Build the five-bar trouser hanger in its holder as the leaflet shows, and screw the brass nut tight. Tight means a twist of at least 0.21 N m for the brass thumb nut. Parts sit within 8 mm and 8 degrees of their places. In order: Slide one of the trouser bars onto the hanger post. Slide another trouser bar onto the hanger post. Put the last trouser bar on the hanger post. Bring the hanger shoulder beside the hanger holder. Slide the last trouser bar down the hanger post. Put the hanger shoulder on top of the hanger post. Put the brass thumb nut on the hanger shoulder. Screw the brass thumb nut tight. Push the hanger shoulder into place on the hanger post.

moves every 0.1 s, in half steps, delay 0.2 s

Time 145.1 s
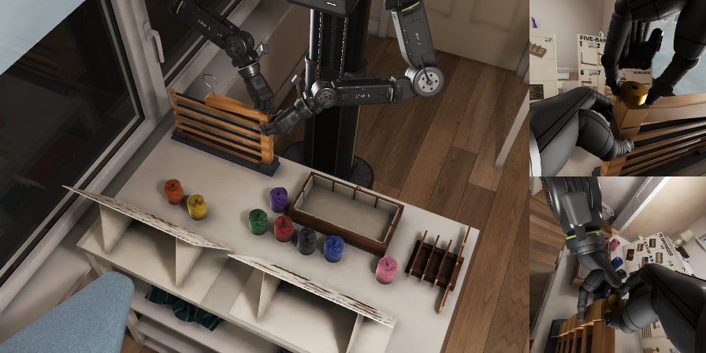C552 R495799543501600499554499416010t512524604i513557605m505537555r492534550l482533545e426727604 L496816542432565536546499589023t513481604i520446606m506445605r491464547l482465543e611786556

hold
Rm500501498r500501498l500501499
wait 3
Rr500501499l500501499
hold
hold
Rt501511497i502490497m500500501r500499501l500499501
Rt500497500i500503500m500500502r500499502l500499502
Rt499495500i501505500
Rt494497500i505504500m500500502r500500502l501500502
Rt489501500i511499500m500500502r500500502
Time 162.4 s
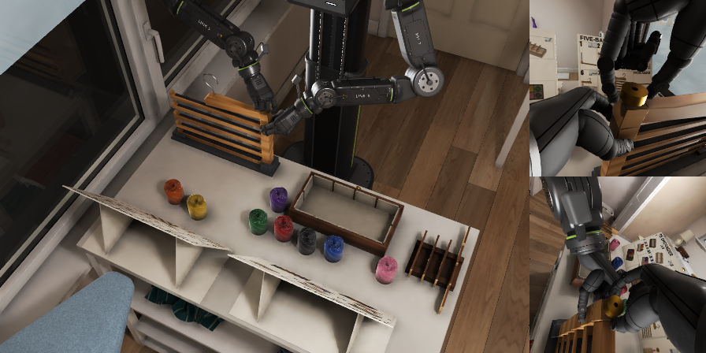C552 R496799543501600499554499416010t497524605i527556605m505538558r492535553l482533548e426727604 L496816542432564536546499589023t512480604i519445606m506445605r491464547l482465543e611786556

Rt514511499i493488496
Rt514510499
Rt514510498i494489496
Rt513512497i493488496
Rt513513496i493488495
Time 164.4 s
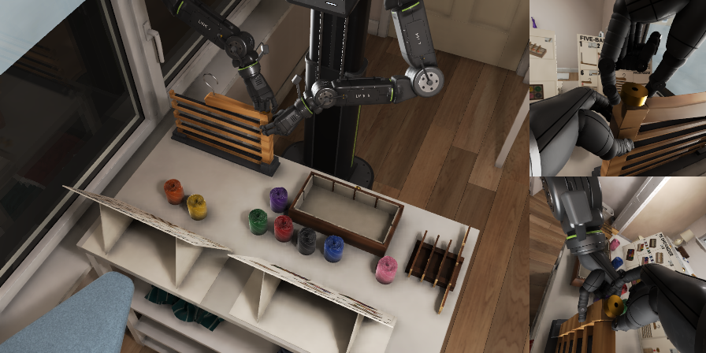C552 R496799543501600499554499416007t497526605i528554605m505538558r492535553l482533548e426727604 L496816542432564536546499589023t513480604i519445606m506445605r491464547l482465543e611786556

Rt514511499i493488496
Rt514510499
Rt514511497i493488495
Rt514513496
Rt514514495i494487494
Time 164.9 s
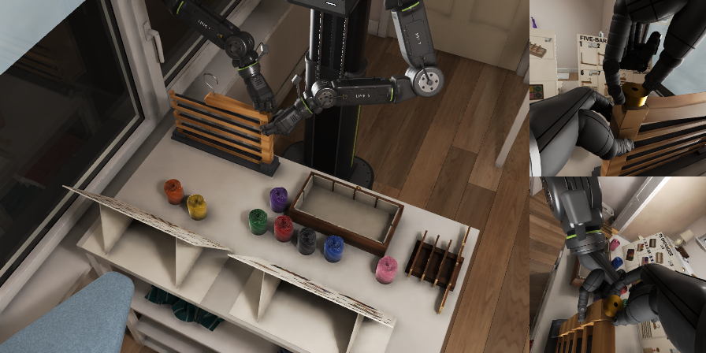C552 R496799543501600499554499416006t501527605i523553606m505538558r492535553l482533548e426727604 L496816543432564536546499589023t513481604i519445606m506445605r491464547l482465543e611786556

Ri495486495 Lt502481494i500510497
Rt513516495i495485495
Rt512517494
hold
Rt504499499i498502500
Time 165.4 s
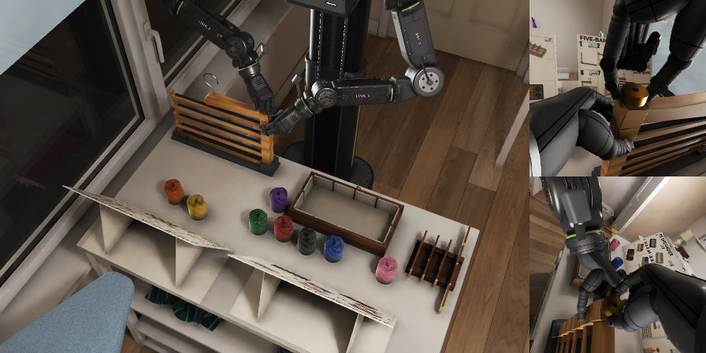C552 R495799543501600499554499416011t508524605i515556605m505538558r492535553l482533548e426727604 L496816543432564536546499589023t513481604i521446606m506445605r491464547l482465543e611786556

Rt503496500i498505500
Ri499505500
Rt497499500i505503500
Rt489502500i511499500
Rt484506500i514495500
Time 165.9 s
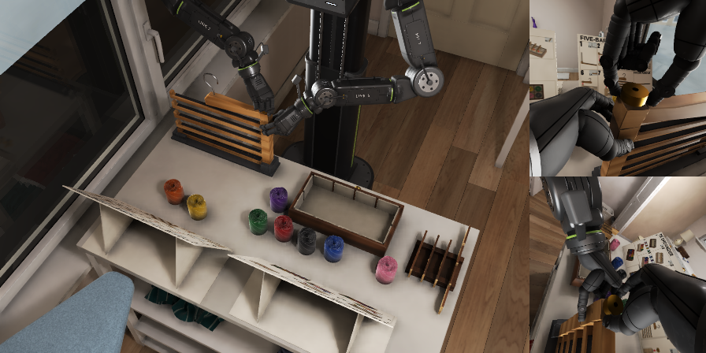C552 R496799543501600499554499416017t512519605i513561605m505538558r492535553l482533548e426727604 L496816542432564536546499589023t513481604i521445606m506445605r491464547l482465543e611786556

Rt488508499i511493499
Rt497510499i504491499
Rt507514499i496487497
Rt512515498i492485496
Rt514510499i493488496
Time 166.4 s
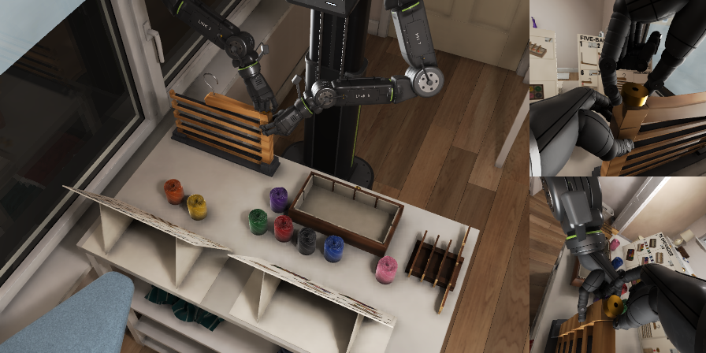C552 R496799543501600499554499416005t498528604i527553605m505538558r492535553l482533548e426727604 L496816542432564536546499589023t513481604i521445606m506445605r491464547l482465543e611786556

Rt514510499i493488496
Rt514510498
Rt513512497i493488495
Rt513513496
Rt513514495i494486494
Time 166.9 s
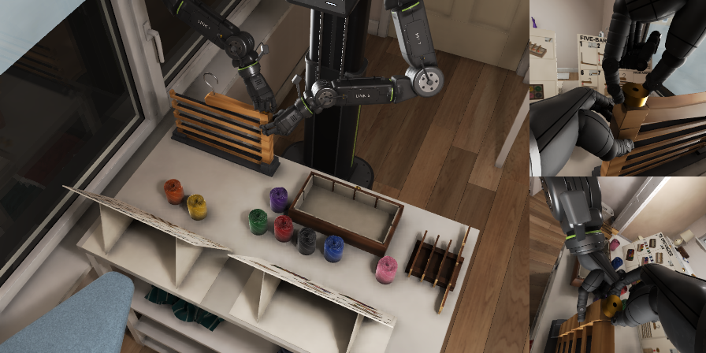C552 R496799543501600499554499416006t502527605i523554605m505538558r492535553l482533548e426727604 L496816543432564536546499589023t513481604i521446606m506445605r491464547l482465543e611786556

Rt513515495i495486495
Rt513516494i496485495
hold
Rt506500500i497502500
Rt505497500i498505500
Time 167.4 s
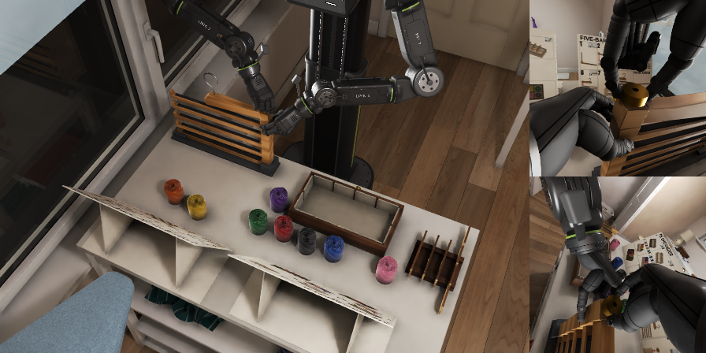C552 R495799543501600499554499416010t508524605i514556605m505538558r492535553l482533548e426727604 L496816543432564536546499589023t513481604i521446606m506445605r491464547l482465543e611786556

Rt504496500i498506500
Rt500497500i502504500
Rt492501500i508500500
Rt486505500i513496500
Rt486508500i514493500
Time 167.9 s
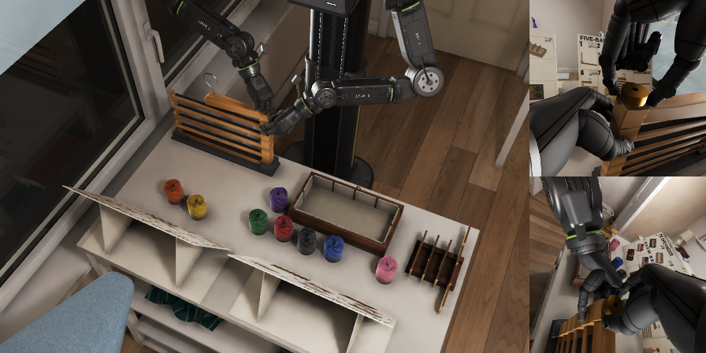C552 R496799543501600499554499416018t512519605i513562605m505538558r492535553l482533548e426727604 L496816542432564536546499589023t513481604i521446606m506445605r491464547l482465543e611786556

Rt493509499i507492499
Rt504512499i499489498
Rt511515498i493485496
Rt512515498i492485495
Rt514510499i493488496
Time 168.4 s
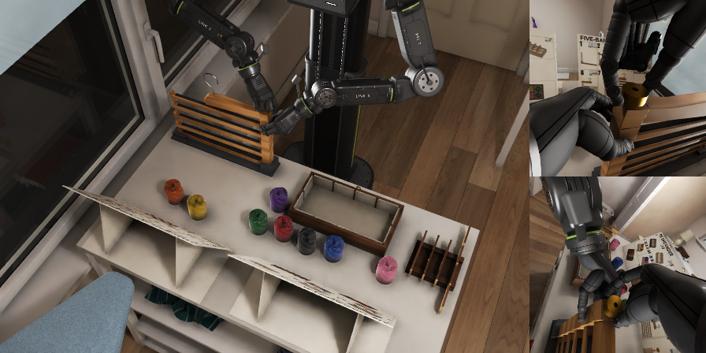C552 R496799543501600499554499416003t499529604i527552605m505538558r492535553l482533548e426727604 L496816542432564536546499589023t513481604i521446606m506445605r491464547l482465543e611786556

hold
Rt514511497i493488495
Rt515512497i493488495
R501500503t514513495i493487494
Rt514514495i494486495
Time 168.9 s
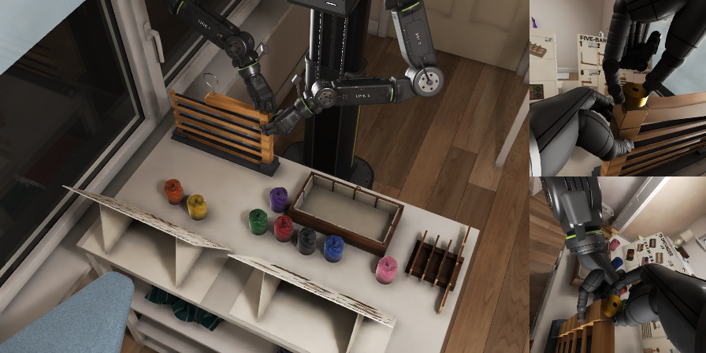C552 R496799543501600499554499416005t502528605i523553605m505538558r492535553l482533548e426727604 L496816543432564536546499589023t513481604i521446606m506445605r491464547l482465543e611786556

Rt513516494
Ri498485495 Lt503480495i498510497
hold
Rt505498500i497504500
Rt505496500i497506500
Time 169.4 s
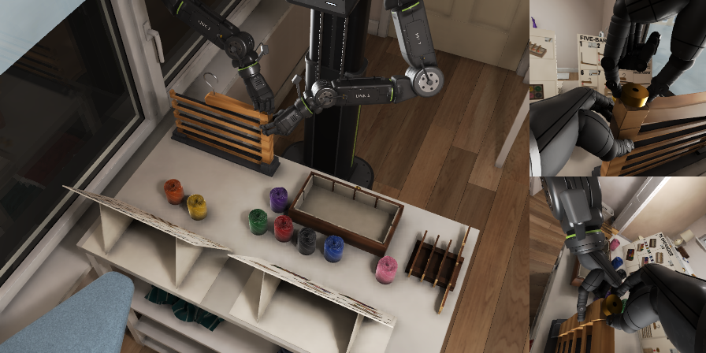C552 R495799543501600499554499416010t509524605i514556605m505538558r492535553l482533548e426727604 L496816543432564536546499589023t513481604i520446606m506445605r491464547l482465543e611786556

Rt503496500i499506500
Rt497499500i506503500
Rt488503500i512498500
Rt485507500i514494500
Rt490508500i510492500
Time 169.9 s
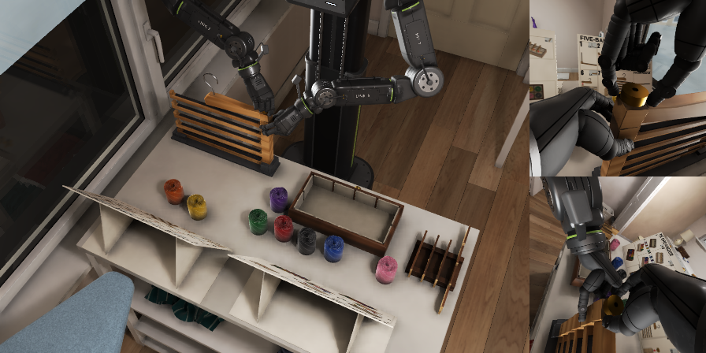C552 R496799543501600499554499416017t510520605i516561605m505538558r492535553l482533548e426727604 L496816542432564536546499589023t513481604i520445606m506445605r491464547l482465543e611786556

Rt499510500i502490499
Rt509514499i495487497
Rt513516498i492485495
Rt514511499i493488496
hold
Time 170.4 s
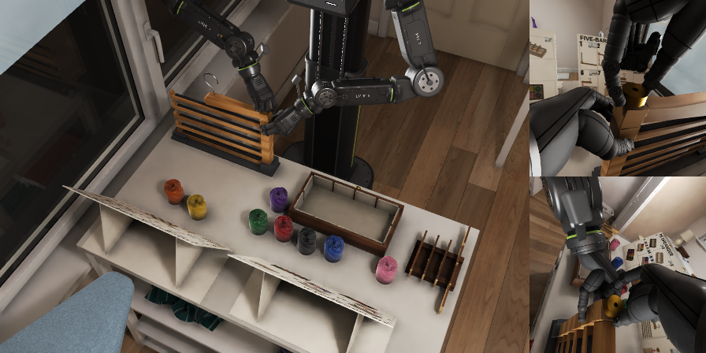C552 R495799543501600499554499416003t499529605i526552605m505538558r492535553l482533548e426727604 L496816542432564536546499589023t513481604i520445606m506445605r491464547l482465543e611786556

Rt514511497i493488495
Ri493488495
Rt514513495i493488494
Rt514515495i494487495
Ri495486495
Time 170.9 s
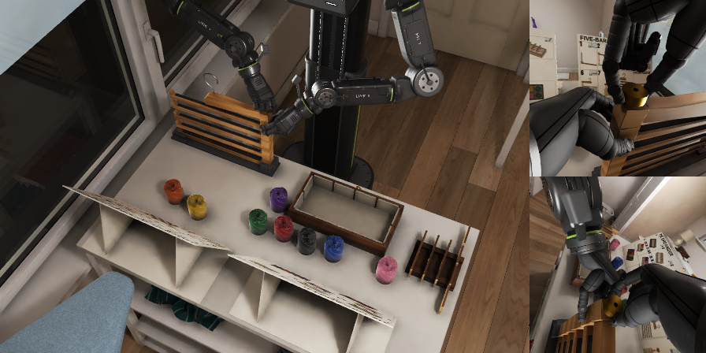C552 R496799543501600499554499416007t503526605i521554605m505538558r492535553l482533548e426727604 L496816542432564536546499589023t513481604i520445606m506445605r491464547l482465543e611786556

Rt512518494
Rt511518494
Rt505500499i497502500
Rt504497499i498505500
Rt503497500i498506500
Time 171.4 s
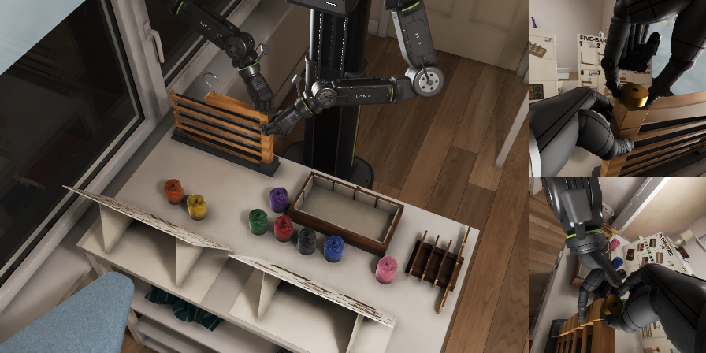C552 R495799543501600499554499416012t511522605i514556605m505538558r492535553l482533548e426727604 L496816543432564536546499589023t513481604i520446606m506445605r491464547l482465543e612786556

Rt498498500i503504500
Rt490501500i509500500
Rt485506500i514495500
Rt487508500i513493500
Rt495510500i506491499
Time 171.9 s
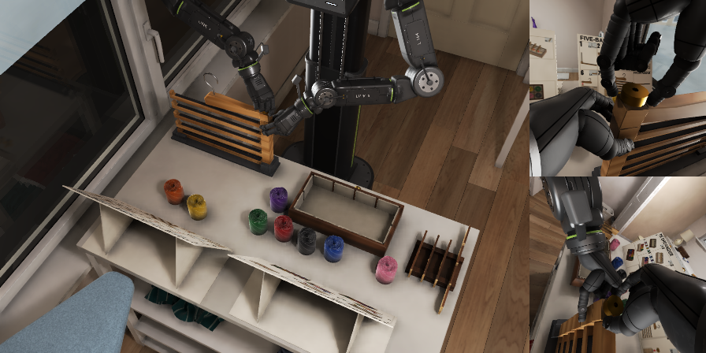C552 R496799543501600499554499416016t504521605i521560605m505538558r492535553l482533548e426727604 L496816542432564536546499589023t513481604i520445606m506445605r491464547l482465543e611786556

Rt505513499i497488498
Rt512516498i492485495
Rt515511499i493488496
hold
Rt514510498i494488496
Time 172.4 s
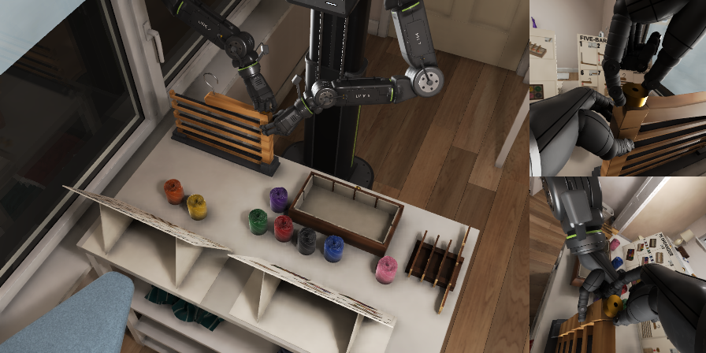C552 R495799543501600499554499416003t499530605i525552605m505538558r492535553l482533548e426727604 L496816542432564536546499589023t513481604i520445606m506445605r491464547l482465543e611786556

Rt514512497i493488495
Rt513512496i492487495
Rt514513495
Rt513515495i494486495
Rt512517494
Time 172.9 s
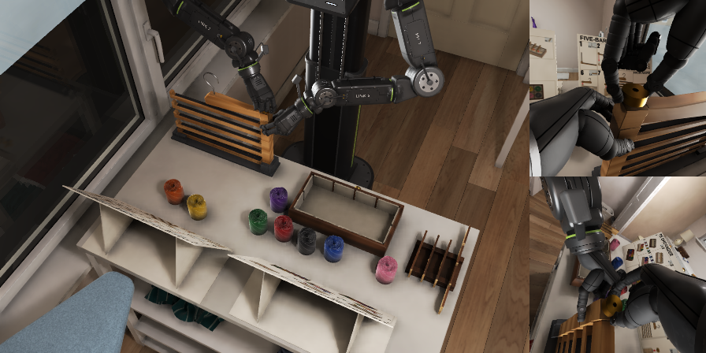C552 R496799543501600499554499416008t504526605i520555605m505538558r492535553l482533548e426727604 L496816543432564536546499589023t513481605i520446606m506445605r491464547l482465543e611786556

Rt511518494
Rt506501500i497502500
Rt505498500i498504500
Rt504496500i498506500
Rt501497500i501504500
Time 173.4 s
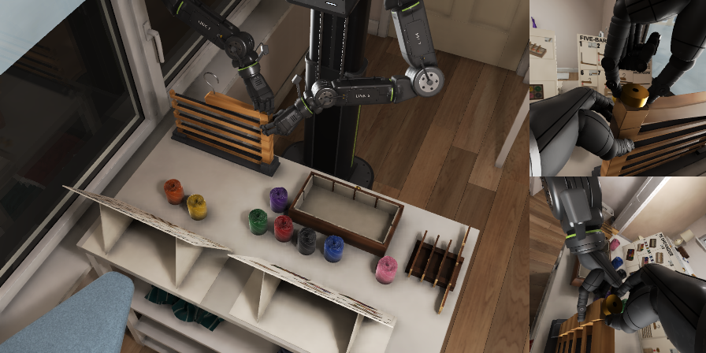C552 R495799543501600499554499416012t510522605i513557605m505538558r492535553l482533548e426727604 L496816543432564536546499589023t513481605i520446606m506445605r491464547l482465543e612786556

Rt493500500i507501500
Rt487504500i513497500
R501500503t485507499i514493499
Rt491509499i508492499
Rt501511499i500490498
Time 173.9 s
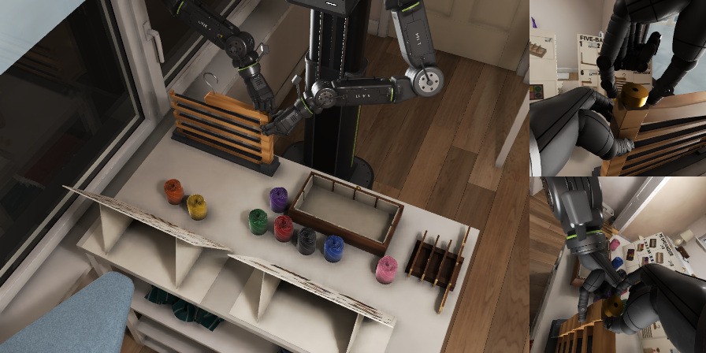C552 R496799543501600499554499416015t503521605i522560605m505538558r492535553l482533548e426727604 L496816542432564536546499589023t513481605i520445606m506445605r491464547l482465543e611786556

Rt510515499i494486497
Rt513515498i492485496
Rt514510499i493488496
hold
Rt514511498i493488495
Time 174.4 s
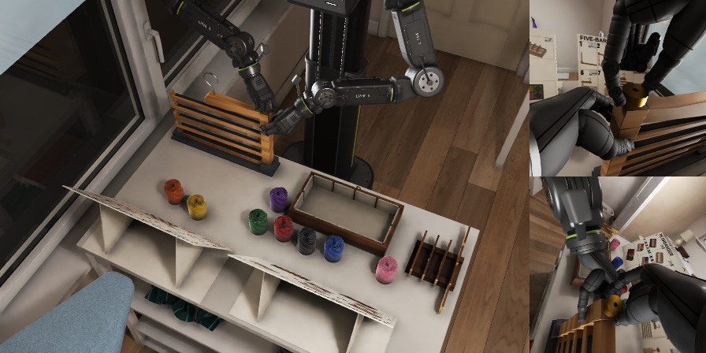C552 R496799543501600499554499416003t500529605i525552605m505538558r492535553l482533548e426727604 L496816543432564536546499589023t513481605i520446606m506445605r491464547l482465543e611786556

Rt514512497
Rt514513495i493487494
Rt514515495
Rt513516494i496486495
Ri498485495
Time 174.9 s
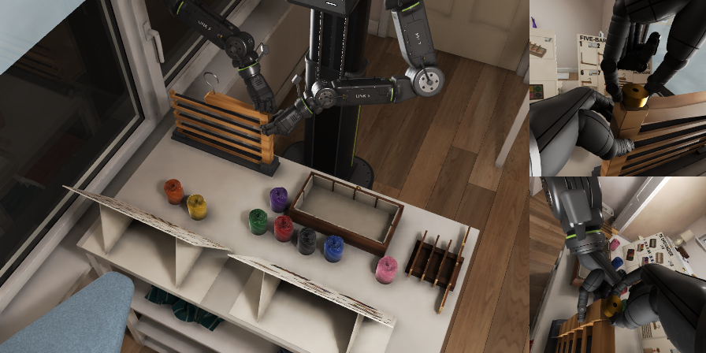C552 R496799543501600499554499416009t506525605i517555605m505538558r492535553l482533548e426727604 L496816543432564536546499589023t513481605i520446606m506445605r491464547l482465543e611786556

hold
Rt505499500i497503500
Rt505496500i498506500
Rt504496500
Rt498498500i504503500
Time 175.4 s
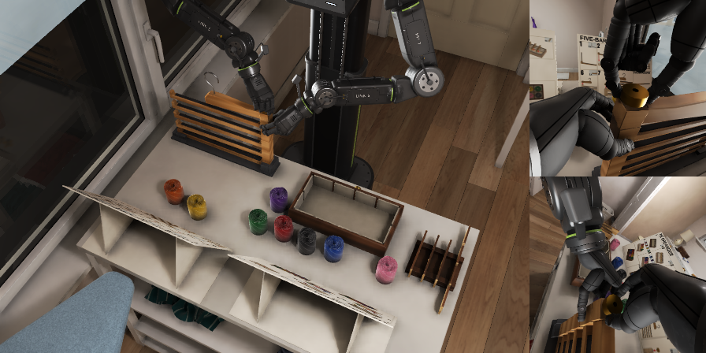C552 R495799543501600499554499416013t509522605i513557605m505538558r492535553l482533548e426727604 L496816543432564536546499589023t513481605i520446606m506445605r491464547l482465543e612786556

Rt489502500i510499500
Rt485506500i514494500
Rt488508500i511493500
Rt497510499i504491499
Rt507514499i496488498
